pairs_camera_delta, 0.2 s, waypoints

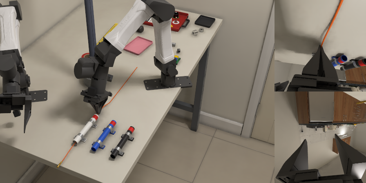R -411 126 1296, 18 84 -52, 95 -1 30, 75. L -146 76 1508, -18 94 29, 90 28 -33, 1. Camera 1836, 1 -77 -64

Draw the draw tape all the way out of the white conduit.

L: position x=+14 y=-20 z=+18 rotation rx=-0.1 ry=+0.0 rz=+0.1 grip=-1
